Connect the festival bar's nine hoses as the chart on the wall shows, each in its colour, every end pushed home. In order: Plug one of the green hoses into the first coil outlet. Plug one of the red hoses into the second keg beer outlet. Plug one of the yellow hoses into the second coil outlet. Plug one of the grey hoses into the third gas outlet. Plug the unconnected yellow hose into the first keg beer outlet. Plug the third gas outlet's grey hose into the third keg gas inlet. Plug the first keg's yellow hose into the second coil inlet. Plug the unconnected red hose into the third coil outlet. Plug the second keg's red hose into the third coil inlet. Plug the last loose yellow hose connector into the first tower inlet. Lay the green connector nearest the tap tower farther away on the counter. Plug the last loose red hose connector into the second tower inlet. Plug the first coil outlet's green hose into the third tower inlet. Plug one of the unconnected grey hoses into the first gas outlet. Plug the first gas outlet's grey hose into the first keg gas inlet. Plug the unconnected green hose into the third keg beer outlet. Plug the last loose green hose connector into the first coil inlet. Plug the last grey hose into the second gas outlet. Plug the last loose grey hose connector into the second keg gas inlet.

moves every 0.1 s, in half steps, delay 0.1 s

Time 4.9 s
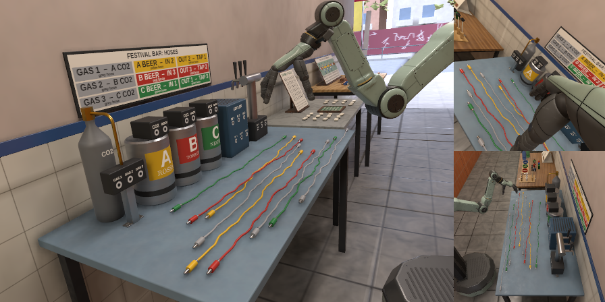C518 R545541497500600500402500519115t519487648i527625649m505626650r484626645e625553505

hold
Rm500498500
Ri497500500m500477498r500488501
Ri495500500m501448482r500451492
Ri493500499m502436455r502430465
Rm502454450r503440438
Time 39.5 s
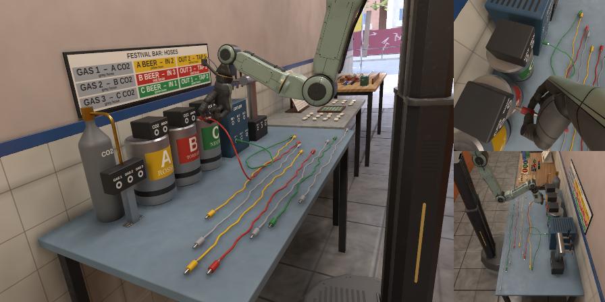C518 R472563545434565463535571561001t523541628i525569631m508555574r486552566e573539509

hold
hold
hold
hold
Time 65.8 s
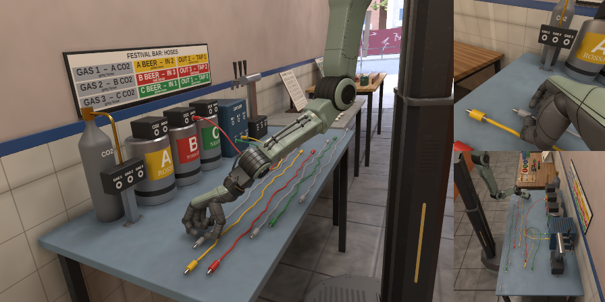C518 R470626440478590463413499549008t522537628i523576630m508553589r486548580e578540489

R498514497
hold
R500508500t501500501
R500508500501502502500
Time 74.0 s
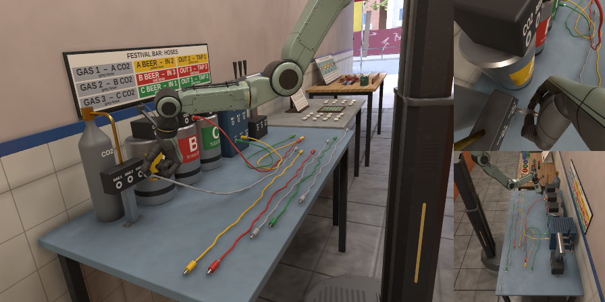C518 R430592480440575474540557571002t521540628i525568631m508555575r486552566e539525487

R492496503499506498500
R494498499499510498500
R495496496499512498500t503512495i502488493
R495496496499512496500t504514494i503486492
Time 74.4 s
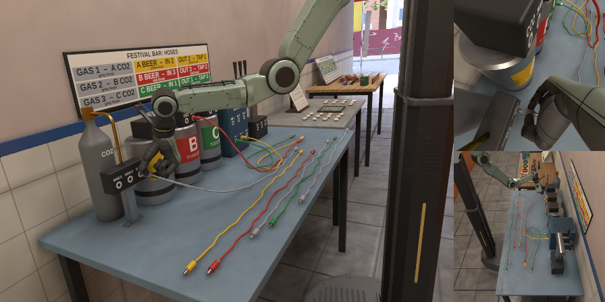C518 R429591480439576476545557569002t521540628i525568631m508555575r486552567e537523487

R492498499t504517492i503484490
R490498500500502500500t504519491i503482489
R489494505t504521489i500480486
R490494507t505523487i502478485
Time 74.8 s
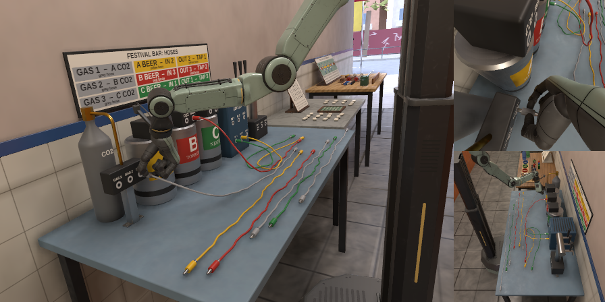C518 R428591480439577479549557567001t521541629i526568631m508555575r486552567e534521486

R490498507i504479486
R489500505
hold
hold
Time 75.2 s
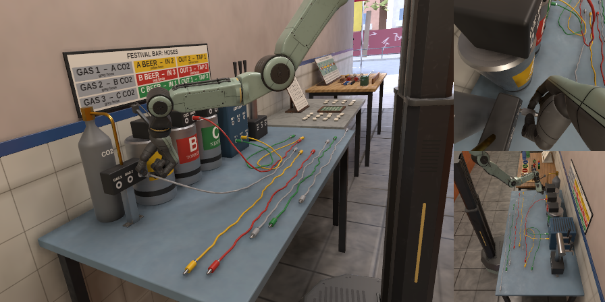C518 R427591481439577479548557567001t520541628i525568631m508555575r486552567e533520486

hold
hold
R493496500499504498500
R490494500499508498500
R485492506499506498500
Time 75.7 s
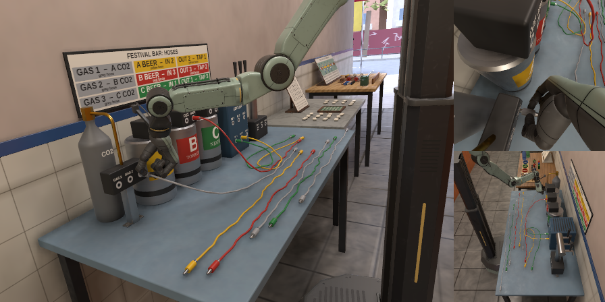C518 R427591481439577480550557566001t521541628i525568631m508555575r486552567e533520486

R480492514
R476492517
R471494518t505522487
R470494519500500503500
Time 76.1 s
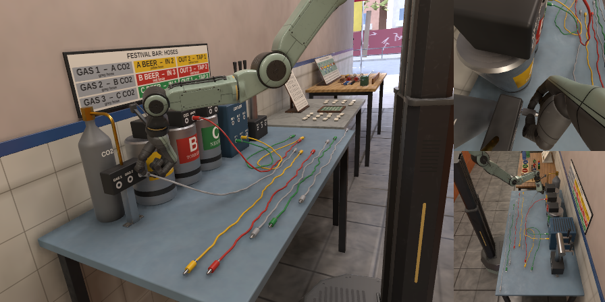C518 R426591481440578481552556564001t519542628i525569631m508555575r486552567e530518486

R469494522
R474492519
R480492514
R490494507
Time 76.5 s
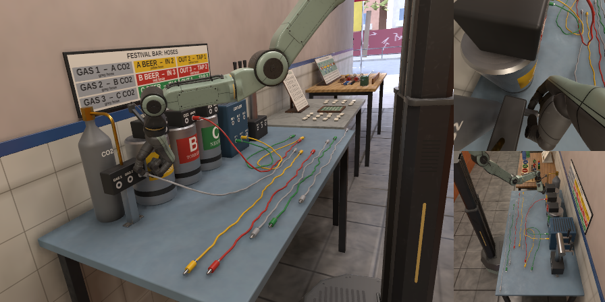C518 R424591482440577481552556564000t515542627i525569631m508555575r486552567e528516486

R503496500
R508498497
R511500495
R511500495
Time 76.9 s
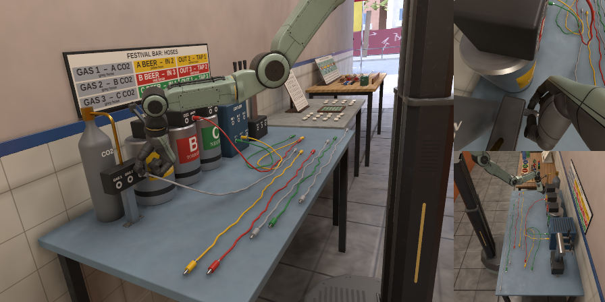C518 R425591482439577481552557564000t517542628i525569631m508555575r486552567e530518486

hold
hold
R509500496
R508500497t505517491i503483490
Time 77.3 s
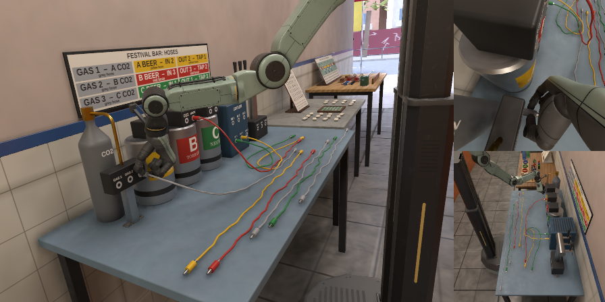C518 R425591482439577481552557564001t518542628i525568631m508555575r486552567e531518486

R504500499t502506497i501494497
R502500503t500499500i501500500
Ri501501500
Rt500499500
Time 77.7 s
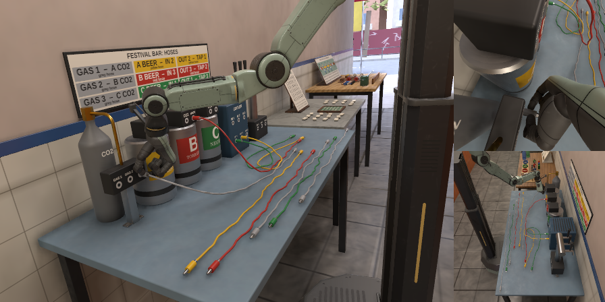C518 R425591482439577481551557564002t518541628i525569632m508555575r486552567e530518486

R504496499i499501500
R509492499t500497499i499503499
R514486500t502495500i499507499m500499504r500498503
R523482501t503497500i499506499m500499507r500497507
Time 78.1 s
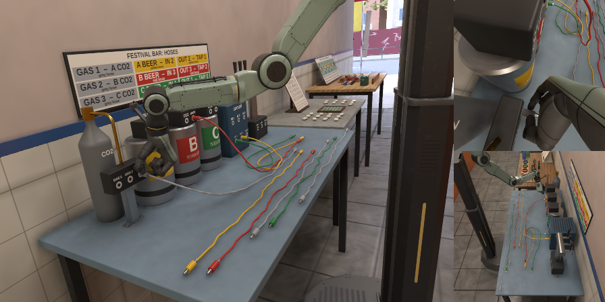C518 R426590482439577481552557564005t518539628i525571632m508555575r486552567e532519486

R530478498t503500501i499503500m500500507r501497508
R540478491501498502500t502501501m499500507r500499507
R557482477507486503500i500499500m499499506r500500505
R569488463512472503500t501500500m500499505r500500504
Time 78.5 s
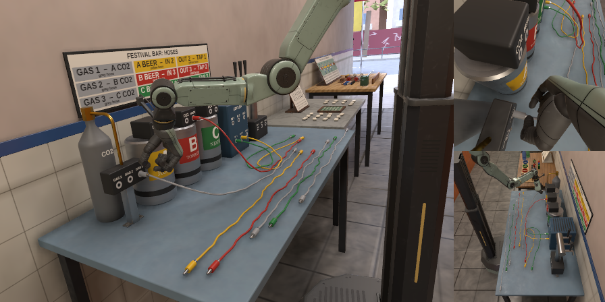C518 R433585481439577481551557565009t521537629i523577631m508554583r487548576e539524487

R573496451515462504500m500499504
R570506443516458506500
R563514440517454507500
R556518441517452507500
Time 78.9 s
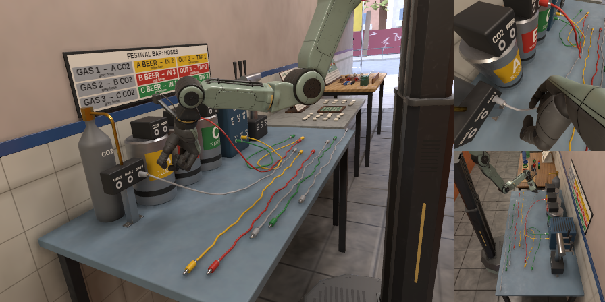C518 R448584471442577473530550581008t522537629i524576631m508552589r487548579e556533486

R548522444519454506500
R542524445519454506500
R538524446517452507500
R534524448517452507500
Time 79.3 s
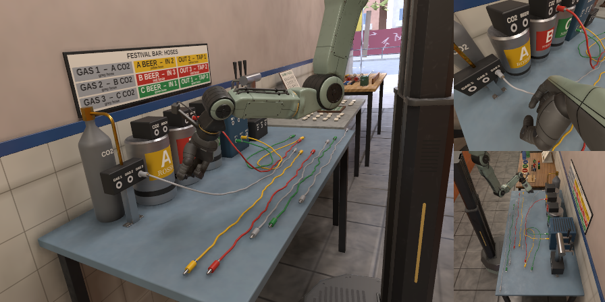C518 R460588458450579465497538592008t522537629i524576631m508552589r487548580e570538487

R530524449517452507500
R526526450517452507500
R521528450517452507500
R518528450517452507500
